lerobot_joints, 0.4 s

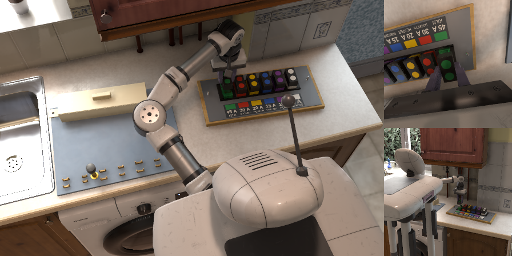R joints -29 105 83 91 75 97 124, 748 -166 108, 0 0 -100, 13 99 0, 31. Torso joints 615. Base. Camera -58 200 1252, 49 -14 -86, -30 -95 -1
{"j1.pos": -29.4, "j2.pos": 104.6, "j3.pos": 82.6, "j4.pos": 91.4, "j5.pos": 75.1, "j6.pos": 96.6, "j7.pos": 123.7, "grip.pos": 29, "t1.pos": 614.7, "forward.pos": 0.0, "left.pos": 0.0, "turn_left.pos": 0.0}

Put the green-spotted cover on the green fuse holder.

{"j1.pos": -28.9, "j2.pos": 104.1, "j3.pos": 83.1, "j4.pos": 91.6, "j5.pos": 75.7, "j6.pos": 95.9, "j7.pos": 123.4, "grip.pos": 23, "t1.pos": 614.8, "forward.pos": 0.1, "left.pos": 0.0, "turn_left.pos": 0.0}
